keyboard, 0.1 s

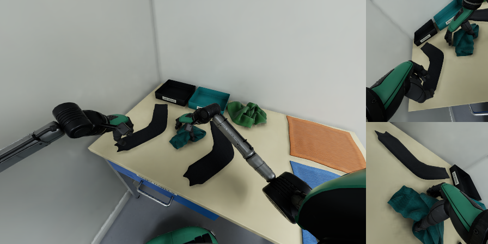R 22 512 436, -1 100 0, -73 0 69, 95, tips 15 -9 124, 21 102 125, 4 102 125, -12 102 122, -28 101 104. L -206 405 313, -1 100 2, -18 2 -98, 30, tips 15 -24 124, 21 -70 125, 4 -69 125, -12 -70 121, -28 -72 109. Base. Head -15 40. Camera 1331, 2 71 71, 100 -2 0

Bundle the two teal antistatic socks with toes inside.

R> r4 x1 L> x1
